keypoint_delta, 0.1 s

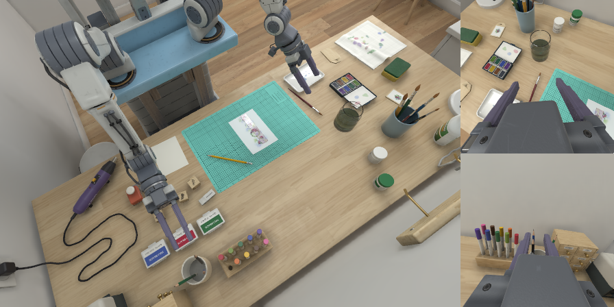R -170 629 61, 50 16 -85, -86 -8 -51, 28. L 231 691 592, 54 79 -30, -44 -3 -90, 80. Camera 839, -7 90 42, 100 8 0

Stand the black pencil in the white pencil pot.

R488457520534503522465497481 L500500500
